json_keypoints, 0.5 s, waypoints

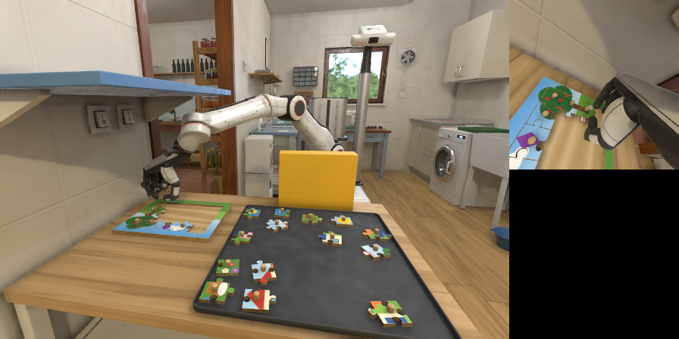R 568 -597 51, -2 -5 -100, -19 -98 5, 10, tips 24 44 154, 25 89 156, 9 61 103, -14 57 90, -31 56 80. Base. Camera 1303 -128 377, -95 -18 -26, -19 98 -1
{"arm": {"points": [570.1, -591.3, 170.9, 570.9, -582.8, 50.3, 565.3, -611.8, 51.8], "thumb": [24.1, 44.4, 154.2], "index": [25.0, 89.2, 156.3], "middle": [8.7, 61.4, 103.2], "ring": [-13.8, 57.3, 90.1], "little": [-30.9, 56.3, 80.4]}, "base": [0.0, 0.0, 0.000]}

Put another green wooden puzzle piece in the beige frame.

{"arm": {"points": [560.3, -516.6, 176.5, 557.0, -508.0, 56.0, 567.0, -535.6, 57.3], "thumb": [24.2, 44.4, 154.0], "index": [25.3, 89.1, 156.3], "middle": [9.0, 62.0, 105.3], "ring": [-13.7, 57.5, 94.2], "little": [-29.7, 56.2, 83.8]}, "base": [0.0, 0.1, 0.000]}
